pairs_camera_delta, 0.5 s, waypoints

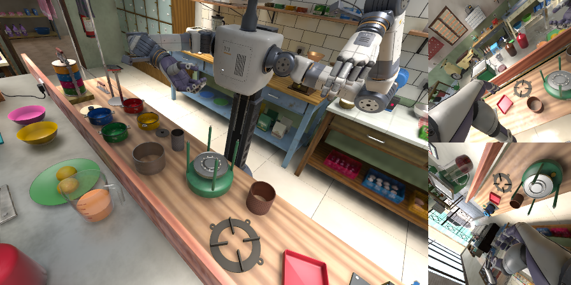R -51 -193 550, 80 8 -60, 24 87 44, 22, tips 15 28 124, 21 65 125, 4 65 125, -12 66 122, -28 68 109. L 324 -150 522, -9 77 64, 60 -47 65, 96, tips 15 12 123, 24 -105 124, 6 -106 125, -10 -40 66, -21 -39 60. Base. Camera 688, 9 -77 -64

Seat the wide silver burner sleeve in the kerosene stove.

R: position x=-151 y=+64 z=+37 rotation rx=+41.3 ry=+72.8 rz=-34.9 grip=+1 thumb thumb_x=+0 thumb_y=+0 thumb_z=+0 index index_x=+0 index_y=+1 index_z=+0 middle middle_x=+0 middle_y=+0 middle_z=+0 little little_x=+0 little_y=+0 little_z=+0 | L: position x=+0 y=+0 z=+0 thumb thumb_x=+0 thumb_y=+0 thumb_z=+0 index index_x=+0 index_y=+0 index_z=+0 middle middle_x=+0 middle_y=+0 middle_z=+0 ring ring_x=+0 ring_y=+0 ring_z=+0 little little_x=+1 little_y=+0 little_z=+0 | base forward=+0 left=+0 turn_left=+0.0
